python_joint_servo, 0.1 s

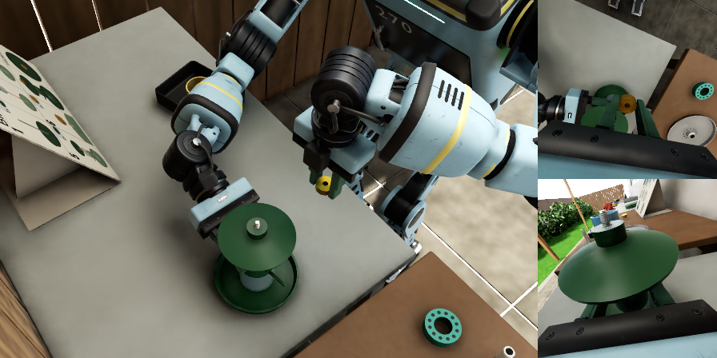R joints 87 -1 -41 50 -84 59 -70, 647 120 84, 7 95 -31, 100 -7 0, 59. L joints 128 32 -80 94 97 -103 65, 533 150 211, 0 0 -100, -4 100 0, 28. Torso joints 337. Camera 948 444 889, -42 -42 -80, -73 68 2
right.servo_j([1.522, -0.022, -0.720, 0.877, -1.459, 1.030, -1.218])
right.gripper.move(0.059)
left.servo_j([2.239, 0.558, -1.397, 1.638, 1.687, -1.795, 1.142])
left.gripper.move(0.028)
torso.move(0.337)

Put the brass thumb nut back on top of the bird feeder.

right.servo_j([1.521, -0.021, -0.720, 0.879, -1.458, 1.029, -1.218])
right.gripper.move(0.044)
left.servo_j([2.262, 0.510, -1.425, 1.521, 1.684, -1.786, 1.521])
left.gripper.move(0.000)
